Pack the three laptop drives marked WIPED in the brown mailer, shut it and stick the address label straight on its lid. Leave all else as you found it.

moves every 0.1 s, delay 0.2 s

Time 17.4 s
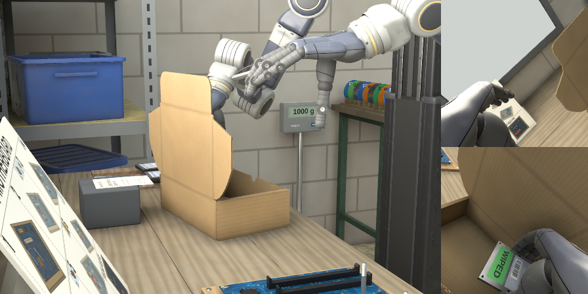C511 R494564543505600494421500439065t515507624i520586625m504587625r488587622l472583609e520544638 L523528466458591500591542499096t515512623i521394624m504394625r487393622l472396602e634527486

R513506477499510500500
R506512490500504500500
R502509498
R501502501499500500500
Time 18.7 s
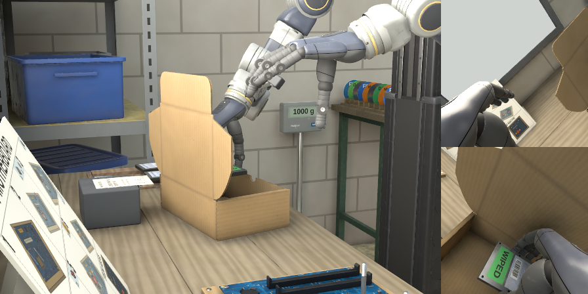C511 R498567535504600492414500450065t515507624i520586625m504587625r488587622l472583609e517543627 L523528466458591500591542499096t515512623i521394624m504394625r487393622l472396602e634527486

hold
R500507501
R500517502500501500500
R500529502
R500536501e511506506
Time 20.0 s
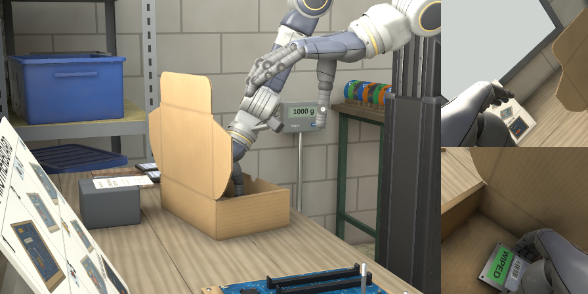C511 R498589535504600492413499451067t515505624i521587625m504587625r488587622l472583609e525547631 L523528466457591500591543499096t515512623i521394624m504394625r487393622l472396602e634527486

R501501501501500499500r500503500
Ri500502500
Rm500503501
Rm500503501
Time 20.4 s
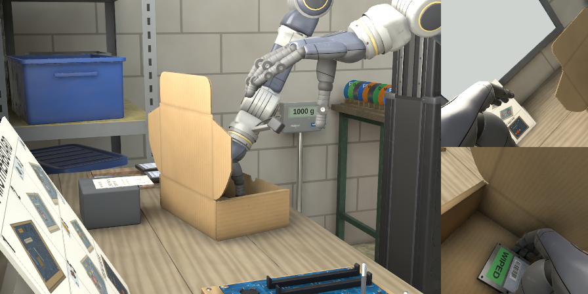C511 R498589534504600493413500451071t515503624i521590625m504589624r488591622l472587609e525547630 L523528466458591500591542499096t515512623i521394624m504394625r487393622l472396602e634527486

Rm500503501
Rm501503501
R500501502
R500500502m500503501
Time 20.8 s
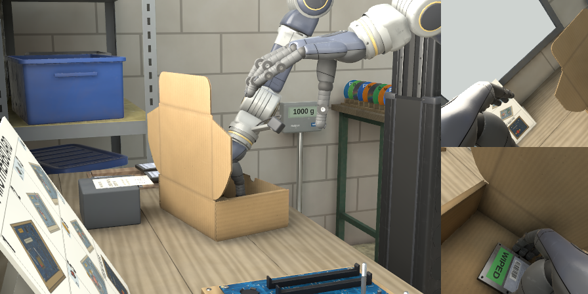C511 R498589534504600493413500450072t515503624i521590625m504590625r488591622l472587609e525547630 L523528466458591500591542499096t515512623i521394624m504394625r487393622l472396602e634527486

R500498501
R500497501t500496500i500504500m500507501r500504500l500505499
R501497501t500494500i500506500m500507500r500506500l500509498
R501496502m500503500l501507498
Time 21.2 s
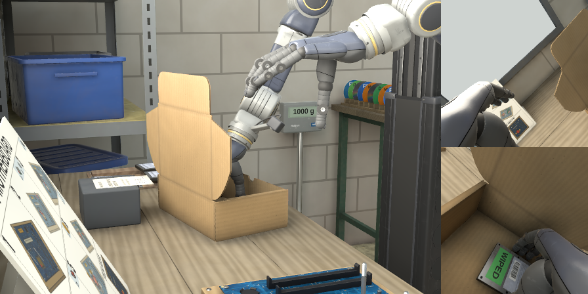C511 R498589534504600493413500451076t515502624i521591625m504594626r488592622l472588609e525547630 L523528466458591500591542499096t515512623i521394624m504394625r487393622l472396602e634527486

R501496502l500504498
R500497501m500499500l500502499
Rm500499500
hold
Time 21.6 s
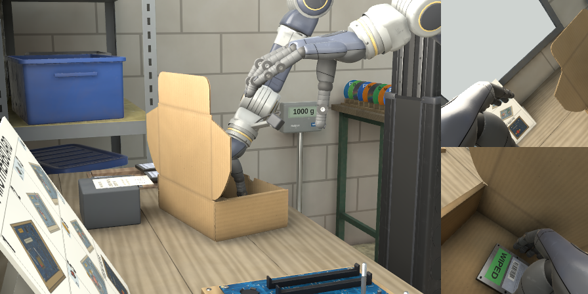C511 R498587535505600493413500451085t515497624i521596625m504597626r487596622l473594607e525547630 L523528466458591500591542499096t515512623i521394624m504394625r487393622l472396602e634527486

hold
R501490502t500499500i500502500m500501500r500503500l499504498
R501479502
R500466501t500499500r500502500e485492495
R499457502e480489493
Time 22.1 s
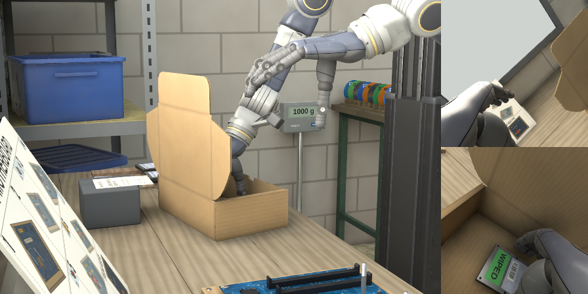C511 R498584535505600493413501451086t515496624i521597625m504597626r487598622l473595607e524546630 L523528466458591500591542499096t515512623i521394624m504394625r487393622l472396602e634527486

R496455511500497500500e484491501
R491461523500494500500e492495513
R484478537500490500500e505501530
R481494546500487500500m500501500e518506541
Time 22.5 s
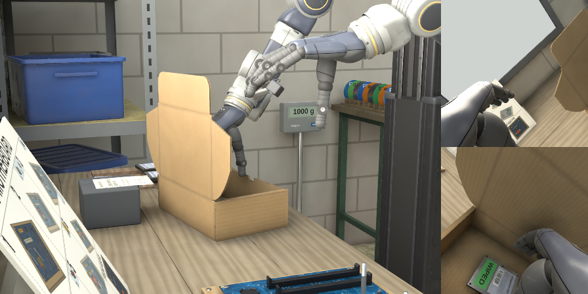C511 R497567538504600493415500448087t515496624i521598625m504598626r487599622l473595607e517543631 L523528466458591500591542499096t515512623i521394624m504394625r487393622l472396602e634527486

R480501549500486500500e524506542
R479502549500486500500e523502538
R478502549500485500500e518497535
R476502548501485500500e510492533
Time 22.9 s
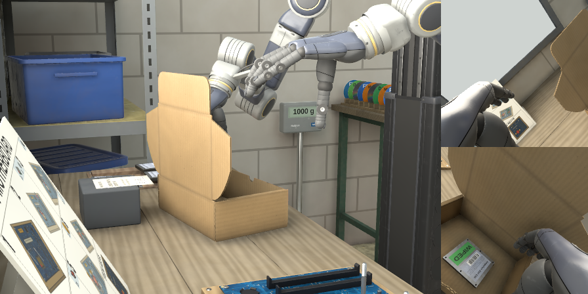C511 R487564559506600494428500431088t515495624i521598625m504598626r487599622l473595607e527545649 L523528466457591500591543499096t515512623i521394624m504394625r487393622l472396602e634527486

R472503546501484500500e499486531
R467502542500483500500
R462501536500483500500
R459500530500482500500
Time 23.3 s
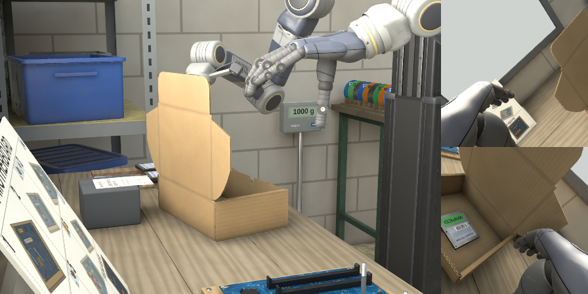C511 R477565577507600496444500417088t515495624i521598625m504598626r487599622l473595607e528540662 L523528466458591500591542499096t515512623i521394624m504394625r487393622l472396602e634527486

R458499524500481500500
R459499519500482500500
R463499512500482500500
R467499507500482500500
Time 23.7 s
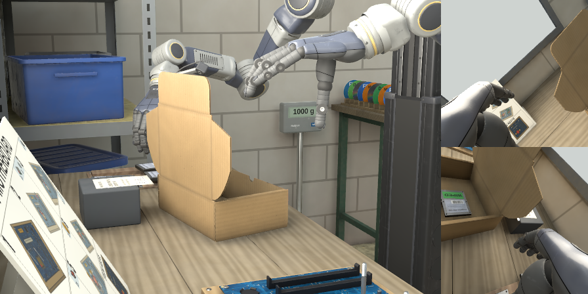C511 R458565589508600498469500405088t515495624i521598625m504598626r487599622l473595607e514529665 L523528466458591500591542499096t515512623i521394624m504394625r487393622l472396602e634527486

R471499502500482500500
R474501499500482501500
R476507498500483501500
R479513499500486501500
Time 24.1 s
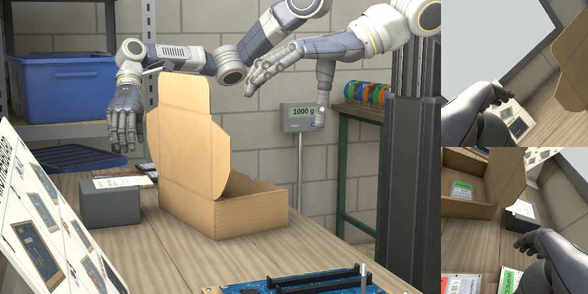C511 R444565591509600500496500400088t515495624i521598625m504598626r487599622l473595607e500519657 L523528466458591500591542499096t515512623i521394624m504394625r487393622l472396602e634527486

R489518500500492500500
R497518501
R501512501
R502503501500500501500
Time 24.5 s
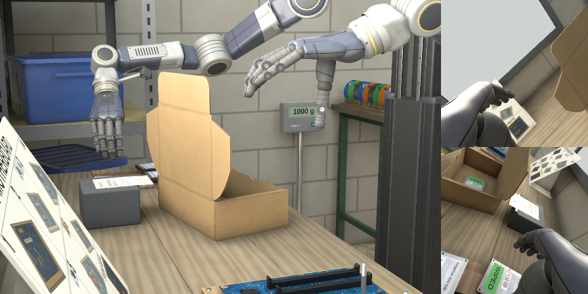C511 R436572590510600501513500401088t515495624i521598625m504598626r487599622l473595607e493515647 L523528466458591500591542499096t515512623i521394624m504394625r487393622l472396602e634527486

hold
R501500501
R500501501
R500508501
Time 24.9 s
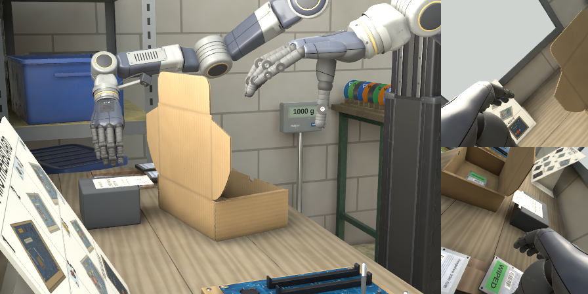C511 R436573590509600501513500401088t515495624i521598625m504598626r487599622l473595607e494516647 L523528466458591500591542499096t515512623i521394624m504394625r487393622l472396602e634527486

R500516500
R501523500
R501525501t500505500i500495500m500497500r500496500l500495502
R501522501t500513500i500488500m500489500r500489500l500494502e498501491
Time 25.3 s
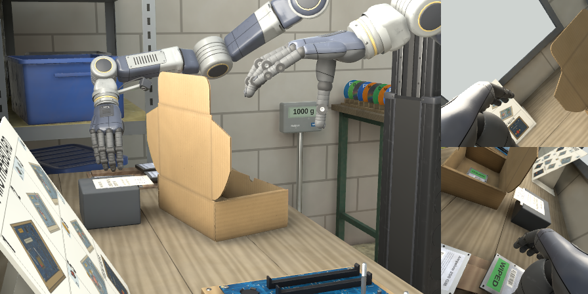C511 R436578590509600501513500401088t515495624i521598625m504598626r487599622l473595607e494517645 L523528466458591500591542499096t515512623i521394624m504394625r487393622l472396602e634527486

R501516501t500512500i500488500m500489500r500489500l500494502
R500508501t500510500i500490500m500489500r500489500l500496500
R501502500t500499500i501500500m500495500r500495500l499499499
Rt500505500i500498500m500500499r500501500l499500499
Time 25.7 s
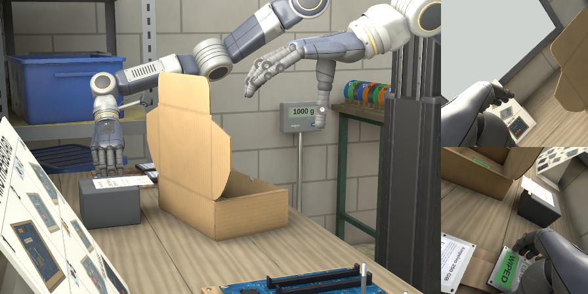C511 R436587591509600501513500401068t515506624i521588625m504588626r487588622l473586610e493518642 L523528466458591500591542499096t515512623i521394624m504394625r487393622l472396602e634527486

Rt500515500i500495500m500500499r500500499l499502498
Rt501523499i500490500m500498500r500499500
Rt501523499i500490500m500496500r500497500l500503499
Rt501523498i500488500m500494500l500501500
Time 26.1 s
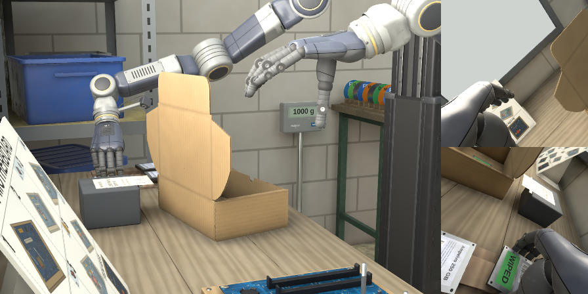C511 R436587591509600501513500401066t515506624i521587625m504588625r487587621l473584610e493518642 L523528466458591500591542499096t515512623i521394624m504394625r487393622l472396602e634527486

hold
R502500500500500500500l499500500
Rl500501500
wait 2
R501493500
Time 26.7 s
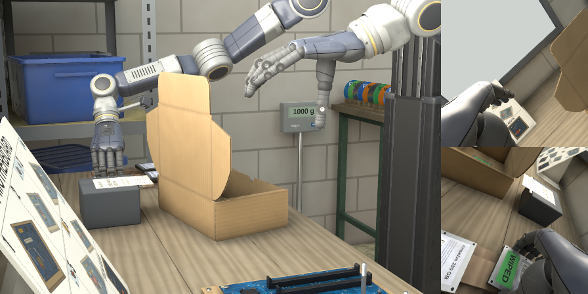C511 R436587591509600502513500401065t515507624i521587625m504587625r487587622l473586610e494518642 L523528466458591500591542499096t515512623i521394624m504394625r487393622l472396602e634527486

R501484500
R501472500
R502464500
R502461501
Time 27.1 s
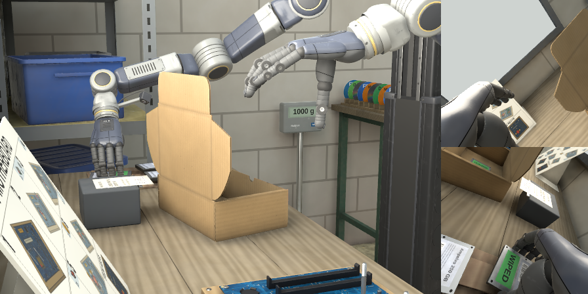C511 R436581590509600502513500401065t515507624i521587626m504587626r487587622l473586610e494517645 L523528466458591500591542499096t515512623i521394624m504394625r487393622l472396602e634527486

R501463501t500521498
R501471500e496488506
R501481500
R501490500
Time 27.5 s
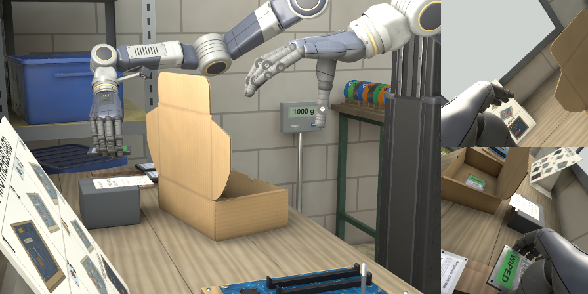C511 R436566590508600501513500401065t515507624i521587626m504587626r487587622l473586610e493513649 L523528466458591500591542499096t515512623i521394624m504394625r487393622l472396602e634527486

R501496500
hold
hold
hold
hold
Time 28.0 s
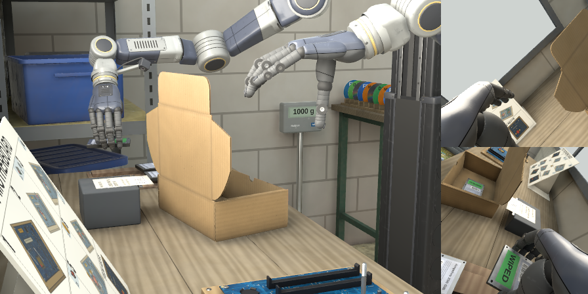C511 R436563590509600501513500401065t515507624i521587626m504587626r487587622l473586610e493512650 L523528466458591500591542499096t515512623i521394624m504394625r487393622l472396602e634527486

hold
R502499500
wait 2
Rt499521498
hold
B496500500
B483501501
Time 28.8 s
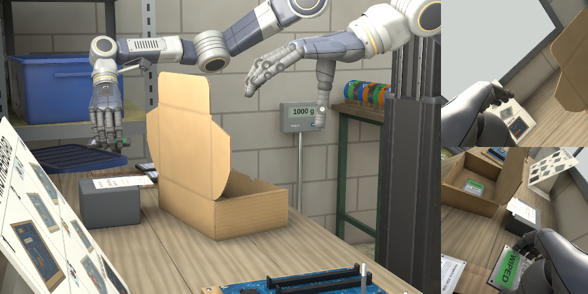C511 R436563590509600501513500401065t515507624i521587626m504587626r487587622l473586610e493512650 L523528466458591500591542499096t515512623i521394624m504394625r487393622l472396602e634527486

B468502501
R506496503 B458502501
B457502501
R503498501500500501500 B466502501
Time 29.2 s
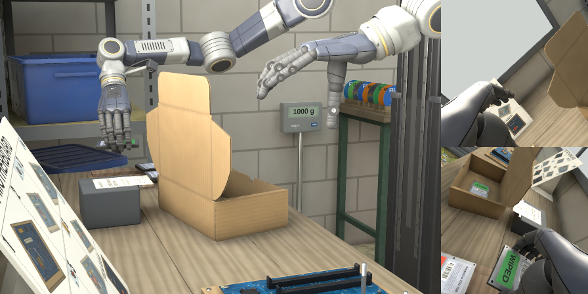C511 R446564595509600502513500401065t514507624i521587626m504587626r487588622l473586610e504513656 L533528471458591500591542499096t515512623i521394624m504394625r487393622l472396602e645527492

B482501501
hold
hold
hold
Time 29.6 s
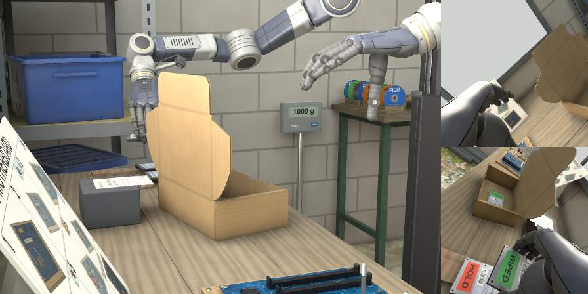C511 R456563599508600502514501401065t514507624i521587626m504587626r487588622l473586610e512512659 L543528476457590499590543500096t515512623i521394624m504394625r487393622l472396602e654527496

hold
hold
hold
hold
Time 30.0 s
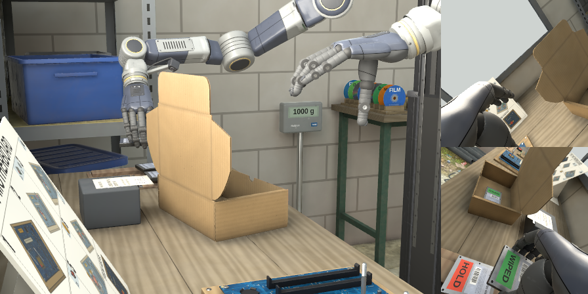C511 R455563599508600502514501401065t514507624i521587626m504587626r487588622l473586610e511513659 L542528475458591499591542500096t515512623i521394624m504394625r487393622l472396602e653527496

hold
hold
R506500496500504500500
R512499491500509500500
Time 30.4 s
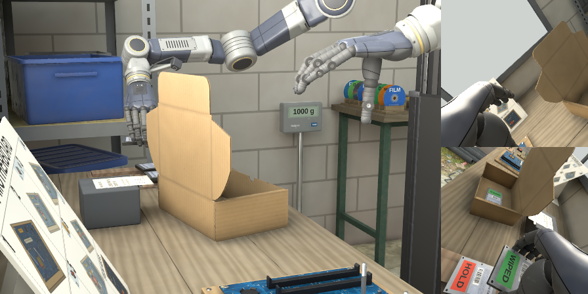C511 R455564599508600502514501401065t514507624i521587626m504587626r487588622l473586610e511512659 L542528475458591500591542500096t515512623i521394624m504394625r487393622l472396602e653527496

R517500486500513500500
R519500482500515501500
R520501480500517501500
R520501479499517500500
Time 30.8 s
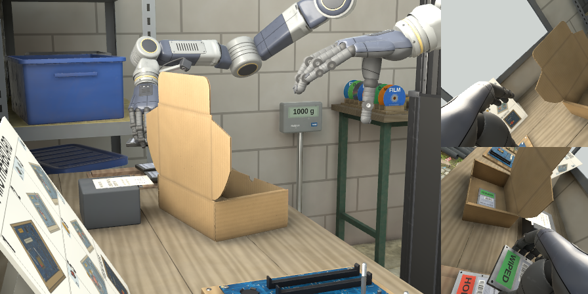C511 R461564593508600501496501400065t514507624i521587626m504587626r487588622l473586610e517519663 L543528475458591499591542500096t515512623i521394624m504394625r487393622l472396602e653527496

R521501479499517500500e512512505
R521500478500517500500
R521500476500517500500
R521500474499517500500
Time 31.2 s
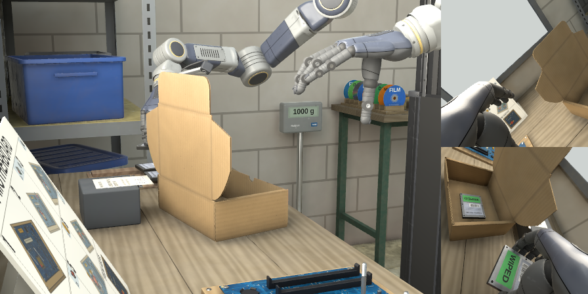C511 R470565583508600498470501405065t514507624i521587626m504587626r487588622l473586610e523525666 L543528475458591499591542500096t515512623i521394624m504394625r487393622l472396602e653527496

R522499470499517500500
R523499467499517500500
R523499462500516500500e495505478
R523498458500516499500e491502472
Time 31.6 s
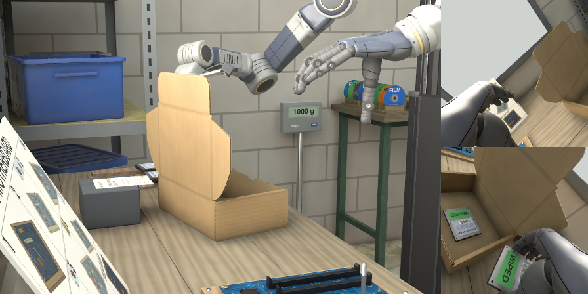C511 R479565570507600495447500415065t514507624i521587626m504587626r487588622l473586610e526530661 L543528475458591499591542500096t515512623i521394624m504394625r487393622l472396602e653527496

R523498457500516500500
R523498457500515500500t501521498i499488499
R522497457499515500500
R521497457499515500500e493496456
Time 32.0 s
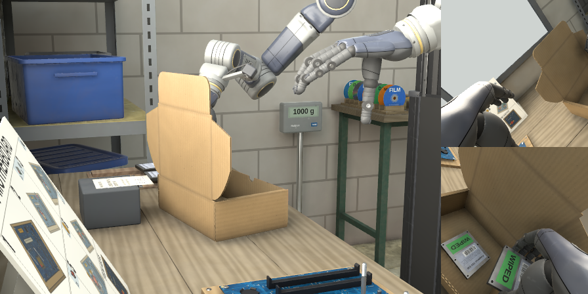C511 R490564548506600494427500432065t515507624i521587625m504587626r487587622l473586610e523532647 L543528475458591499591542500096t515512623i521394624m504394625r487393622l472396602e653527496

R521498459500514500500e493493456
R519500464500513500500e497493459
R512506478499509500500e502497474
R505511492
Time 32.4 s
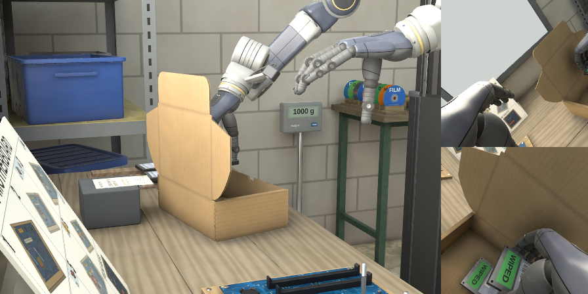C511 R498564532505600493415501447065t515507624i521587625m504587626r487587622l473586610e521529628 L543528475458591500591542500096t515512623i521394624m504394625r487393622l472396602e653527496

R502509500
hold
hold
hold
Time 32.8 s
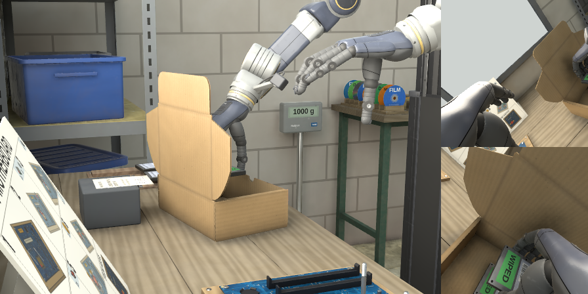C511 R499568530505600492414500450065t515507624i521587625m504587626r487587622l473586610e522530626 L543528475458591499591542500096t515512623i521394624m504394625r487393622l472396602e653527496

hold
hold
hold
R500498502
hold
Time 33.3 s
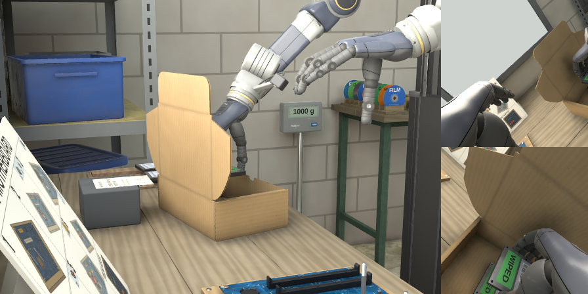C511 R499568530505600492414500449065t515507624i521587625m504587626r487587622l473586610e522530626 L543528475458591500591542500096t515512623i521394624m504394625r487393622l472396602e653527496

R500499502
hold
hold
R501507502
R502516502
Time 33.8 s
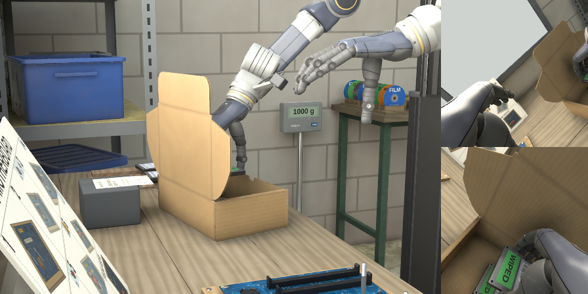C511 R499568530505600492414500449065t515507624i521587625m504587626r487587622l473586610e522530626 L543528475458591500591542500096t515512623i521394624m504394625r487393622l472396602e653527496

R502526503500501501500
R503532504
R503530503e507507502
R502524502
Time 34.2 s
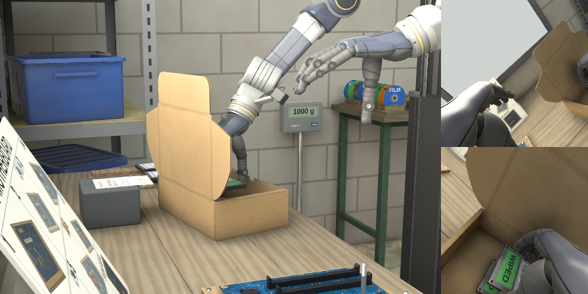C511 R500580531504600493413500450065t515507624i521587625m504587626r487587622l473586610e526534627 L543528475458591500591542500096t515512623i521394624m504394625r487393622l472396602e653527496

R501518502
R501513502t500516499i500491500m500496500
R500506501t500505500i500497500m500499500r500499500
Rt500499500i500501500m500501500r500501500l500501500
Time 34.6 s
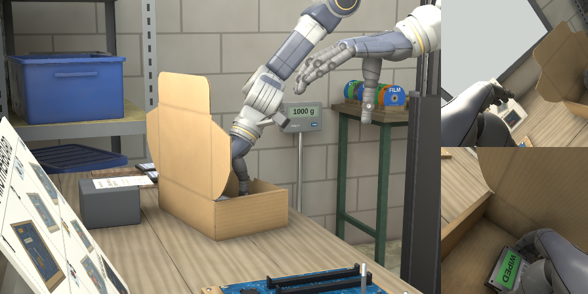C511 R500588531504600492413500450065t515507624i521587625m504588626r487587622l473586610e528536628 L543528475458591500591542500096t515512623i521394624m504394625r487393622l472396602e653527496

Rt500498500i500502500m500502500r500502500
Rt500497500i500503500m500504500r500504500l500502500
Rt500496500i500504500m500504500r500505500l500504499
Rt500493500i500507500m500507500r500507500l500508497
Rm500505500l499508497
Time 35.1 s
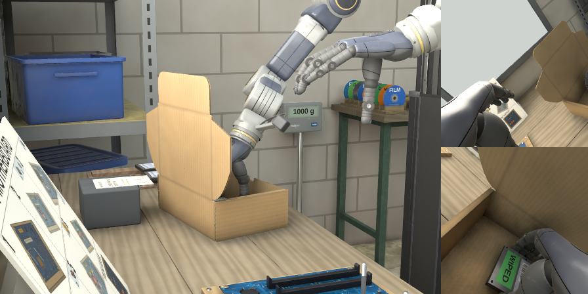C511 R500588531504600492413500450072t515504624i521590625m504591626r487591622l473589609e528536628 L543528475458591500591542500096t515512623i521394624m504394625r487393622l472396602e653527496

hold
hold
hold
hold
